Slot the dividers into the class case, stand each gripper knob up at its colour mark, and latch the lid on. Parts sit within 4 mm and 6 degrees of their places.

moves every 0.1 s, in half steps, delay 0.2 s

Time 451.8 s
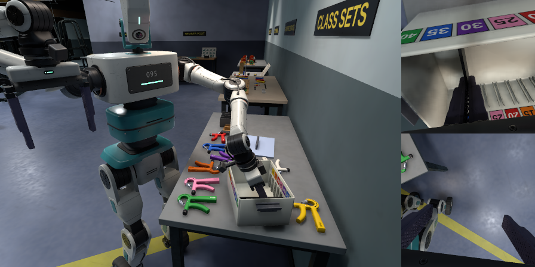C524 R414558376500600500431500428128e342502394 L558640409543590502496500600003e534552477

hold
hold
hold
L500490500
L500474500
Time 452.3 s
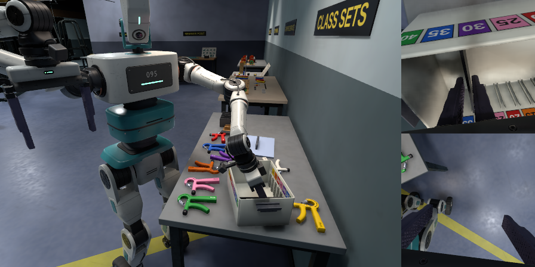C524 R414558376500600500431500428128e342502394 L558641409543590502496500600015e534553477

L500444500
L501416501e518446510
L499406501
L498414507500500500505
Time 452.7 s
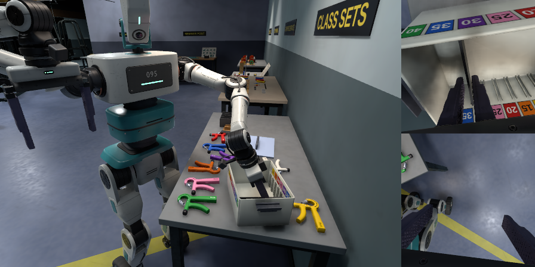C524 R414558376500600500431500428128e342502394 L558634409543590502496500600015e535549478

L500442525501502501500
L502474551503502503500
L503496583503502506500
L503504609501502507500
